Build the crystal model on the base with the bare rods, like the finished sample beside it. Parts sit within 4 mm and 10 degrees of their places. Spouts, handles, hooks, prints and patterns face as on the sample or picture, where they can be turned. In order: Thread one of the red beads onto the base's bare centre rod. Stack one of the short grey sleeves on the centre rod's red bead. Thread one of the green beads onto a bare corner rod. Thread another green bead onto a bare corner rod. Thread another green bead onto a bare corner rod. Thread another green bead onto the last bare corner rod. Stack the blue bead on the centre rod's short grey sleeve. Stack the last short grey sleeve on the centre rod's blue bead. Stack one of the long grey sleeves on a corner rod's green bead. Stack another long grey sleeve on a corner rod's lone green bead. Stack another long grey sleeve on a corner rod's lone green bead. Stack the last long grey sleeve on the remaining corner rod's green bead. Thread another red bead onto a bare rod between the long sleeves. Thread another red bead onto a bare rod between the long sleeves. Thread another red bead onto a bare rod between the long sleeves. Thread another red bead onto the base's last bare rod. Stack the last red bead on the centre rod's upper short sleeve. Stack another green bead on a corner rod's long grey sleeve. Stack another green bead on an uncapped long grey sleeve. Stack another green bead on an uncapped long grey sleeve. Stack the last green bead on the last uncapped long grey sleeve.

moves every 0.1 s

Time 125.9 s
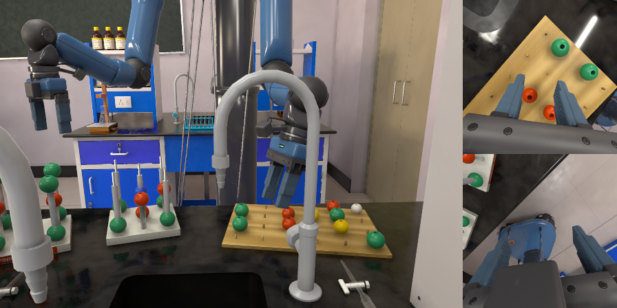C514 R385534460500600500413500550094e422498527 L525566412471595487459500591044e533502499

L519510500500499499500
L509504500
hold
hold
L500508501
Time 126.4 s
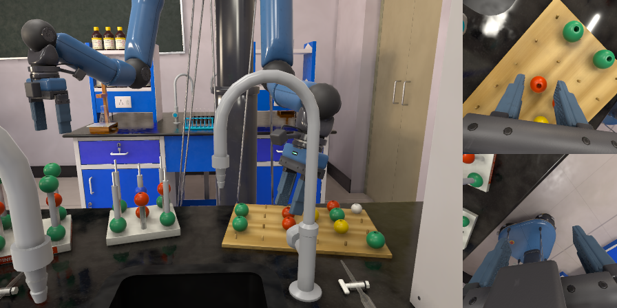C514 R385534460500600500413500550094e422498527 L530568412472595487459500591044e534501498

L501517501
L501521500
L500519500500500500480
L500513500
L500506500
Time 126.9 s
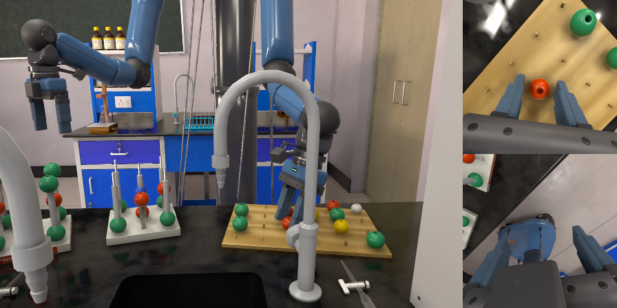C514 R385534460500600500413500550094e422498527 L530578412472595487459500591044e534501496

hold
hold
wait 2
L500500500500500500497
hold
hold
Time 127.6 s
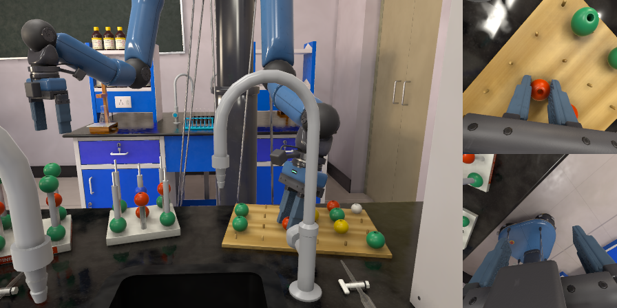C514 R385534460500600500413500550094e422498527 L530578412472595487459500591027e534501496

L500493501
L499485501
L496474501
L491465502
L481461505500501500500
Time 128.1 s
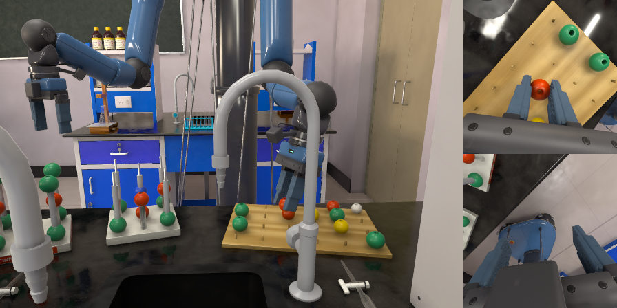C514 R385534460500600500413500550094e422498527 L527565413472595487459500591027e534502499

L472462508
L465465509500501500500
L461470510500502501500
L458474510500502501500
L456477511500502500500
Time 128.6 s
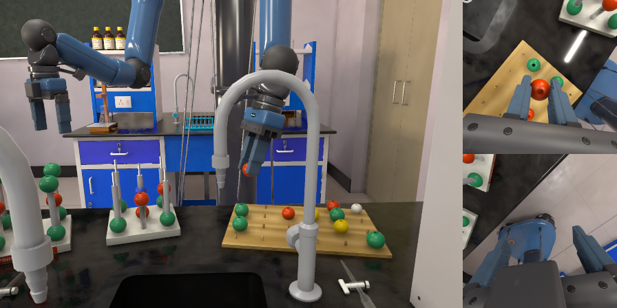C514 R385534460500600500413500550094e422498527 L509549418472595487461501592027e533502504

L454480512501503500500
L453483512
L453486511500502501500
L452488512500502501500
L451491512500502501500
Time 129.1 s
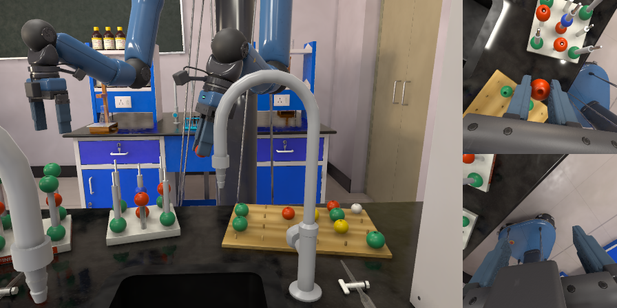C514 R385534460500600500413500550094e422498527 L481540425472595489465501594027e531502502

L451494512500503501500
L451498512
L450502512500502501500
L453510512500502501500
L456516511501502500500
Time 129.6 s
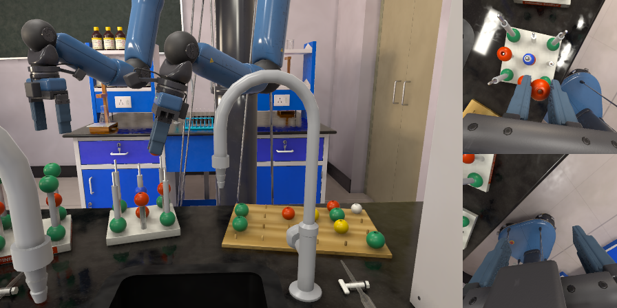C514 R385534460500600500413500550094e422498527 L454542432471595490469500595027e525501496

L466523508501502500500
L477527506
L489524503
L496516501
L499507500
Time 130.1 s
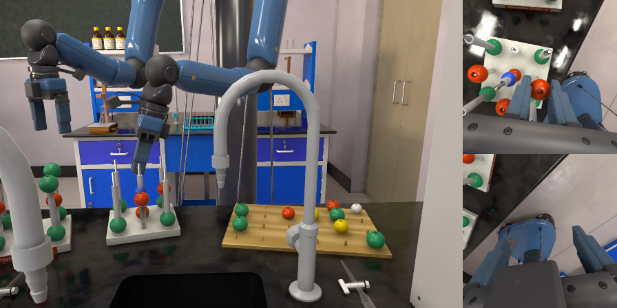C514 R385534460500600500413500550094e422498527 L445553434471595491470500595027e520500494

L500502500
hold
hold
L501504500
L501508500
L501509501
